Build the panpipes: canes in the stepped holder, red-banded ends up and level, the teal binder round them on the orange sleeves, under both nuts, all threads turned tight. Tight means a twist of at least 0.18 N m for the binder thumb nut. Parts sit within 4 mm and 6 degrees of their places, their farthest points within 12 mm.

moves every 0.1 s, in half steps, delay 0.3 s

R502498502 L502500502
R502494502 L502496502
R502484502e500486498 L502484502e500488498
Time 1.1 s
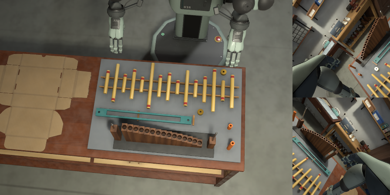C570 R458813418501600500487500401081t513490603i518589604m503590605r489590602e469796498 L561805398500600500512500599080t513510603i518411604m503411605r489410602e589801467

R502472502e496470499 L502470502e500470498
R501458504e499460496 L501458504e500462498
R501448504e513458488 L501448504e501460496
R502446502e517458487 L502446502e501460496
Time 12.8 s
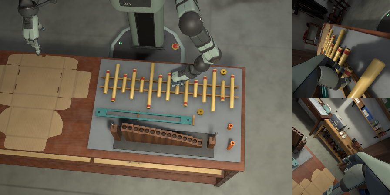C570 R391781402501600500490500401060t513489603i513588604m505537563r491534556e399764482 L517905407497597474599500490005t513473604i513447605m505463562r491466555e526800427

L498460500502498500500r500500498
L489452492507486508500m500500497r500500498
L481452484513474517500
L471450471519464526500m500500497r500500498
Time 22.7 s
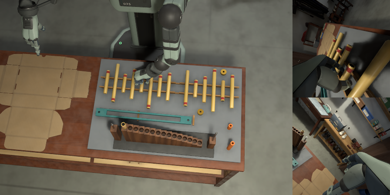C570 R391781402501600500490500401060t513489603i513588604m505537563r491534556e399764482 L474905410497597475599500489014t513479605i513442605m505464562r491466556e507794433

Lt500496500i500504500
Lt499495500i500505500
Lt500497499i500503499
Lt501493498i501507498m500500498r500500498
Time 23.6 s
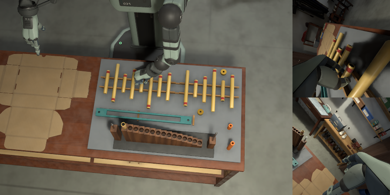C570 R391781402501600500490500401060t513489603i513588604m505537563r491534556e399764482 L474905410497597475599500489005t513473605i513447605m506463561r491466554e507794433

L499450467521464525500m500500497r500500498
L497450458524458530500
L498448453524456532500m500500497r500500498
L498448451526456532500
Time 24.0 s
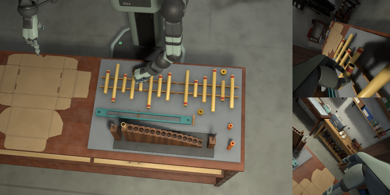C570 R391781402501600500490500401060t513489603i513588604m505537563r491534556e399764482 L473896408493598479600507500004t513472604i513447605m506463558r491466552e511788436

L499448449526456534500
L499448449525458536500m500499498r500499498
L501448447525458536500
L502448443525458536500
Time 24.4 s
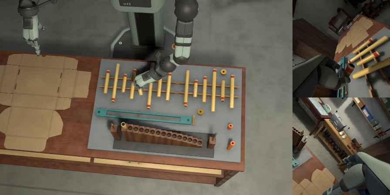C570 R391781402501600500490500401060t513489603i513588604m505537563r491534556e399764482 L472885398475597493590526535004t513472604i513447605m506463554r491466549e523787436

L502448443527460536500
L503450446527462536500r500499499
L503450446527462538500
L504450444526462540500
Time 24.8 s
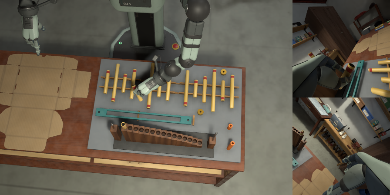C570 R391781402501600500490500401060t513489603i513588604m505537563r491534556e399764482 L471873386451587499564537567005t513472604i513447605m506462553r491465548e533788435

L506450444526462540500
L505452446526464540500
L505456448526466540500
L503460447528466543500
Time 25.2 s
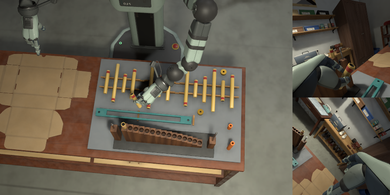C570 R391781402501600500490500401060t513489603i513588604m505537563r491534556e399764482 L471862373428570498531534589005t513472604i513447605m506462553r491465547e540790435

L502462451528466543500
L500470453524468540500
L495482456518476530500
L489494457512486521500
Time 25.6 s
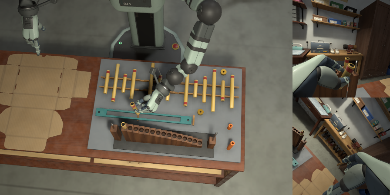C570 R391781402501600500490500401060t513489603i513588604m505537563r491534556e399764482 L471851360412546488497519598005t513472604i513447605m506462553r491464547e543793434

L484504462506492509500
L484506468
L491502484
L498500498
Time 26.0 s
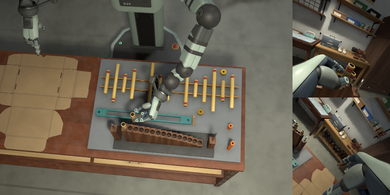C570 R391781402501600500490500401060t513489603i513588604m505537563r491534556e399764482 L470847349406527477477501597005t513472604i513447605m506462553r491464547e542797432

hold
hold
hold
hold
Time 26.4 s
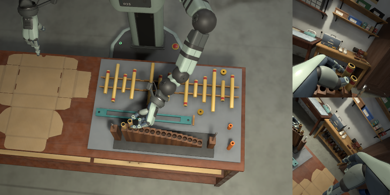C570 R391781402501600500490500401060t513489603i513588604m505537563r491534556e399764482 L468848344407526476475500597005t513472604i513447605m506462553r491464547e539799429

L494500499
L491502496502500498500
L490504498
L494504499
